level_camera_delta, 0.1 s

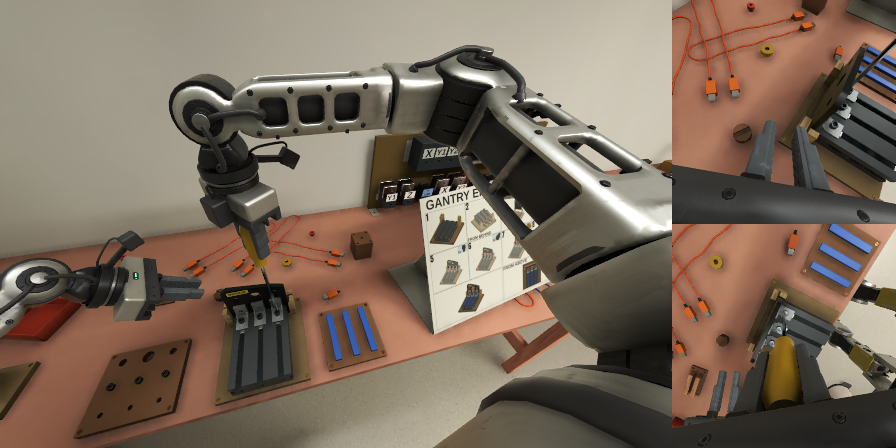R -134 270 263, 0 100 0, 79 0 -61, 25. L -297 409 273, 58 70 42, 58 1 -81, 18. Base. Camera 539, 0 64 76, 100 0 0

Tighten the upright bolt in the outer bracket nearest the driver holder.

R500500499499440500490 L500500500 B500500500
